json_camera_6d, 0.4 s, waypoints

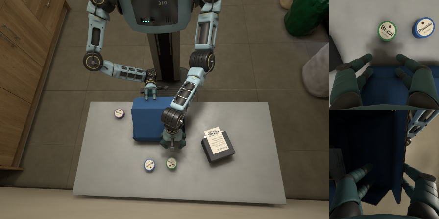R -63 -24 891, 8 70 -71, -5 -70 -71, 56, tips 18 -31 131, 19 42 131, -19 41 131, -19 -30 131. L 41 162 893, 6 59 80, -100 -1 8, 49, tips 19 33 131, 19 -33 131, -19 -33 131, -19 34 131. Base. Camera 966, -7 -37 -93
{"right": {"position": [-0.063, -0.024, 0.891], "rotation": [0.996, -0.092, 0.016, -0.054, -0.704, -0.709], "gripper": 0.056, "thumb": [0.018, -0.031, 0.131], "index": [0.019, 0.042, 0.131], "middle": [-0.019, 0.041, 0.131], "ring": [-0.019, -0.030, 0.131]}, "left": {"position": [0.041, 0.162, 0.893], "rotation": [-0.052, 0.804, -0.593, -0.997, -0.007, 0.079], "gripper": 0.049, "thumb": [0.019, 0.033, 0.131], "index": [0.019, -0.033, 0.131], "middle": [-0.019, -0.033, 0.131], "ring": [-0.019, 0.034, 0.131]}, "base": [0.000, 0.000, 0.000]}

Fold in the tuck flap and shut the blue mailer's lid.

{"right": {"position": [-0.062, -0.062, 0.904], "rotation": [0.996, -0.085, -0.017, -0.061, -0.555, -0.830], "gripper": 0.048, "thumb": [0.018, -0.031, 0.131], "index": [0.019, 0.033, 0.132], "middle": [-0.019, 0.028, 0.131], "ring": [-0.019, -0.031, 0.131]}, "left": {"position": [0.041, 0.163, 0.895], "rotation": [-0.053, 0.803, -0.593, -0.997, -0.005, 0.082], "gripper": 0.049, "thumb": [0.019, 0.033, 0.130], "index": [0.019, -0.033, 0.131], "middle": [-0.019, -0.033, 0.131], "ring": [-0.019, 0.035, 0.131]}, "base": [0.000, 0.000, 0.000]}
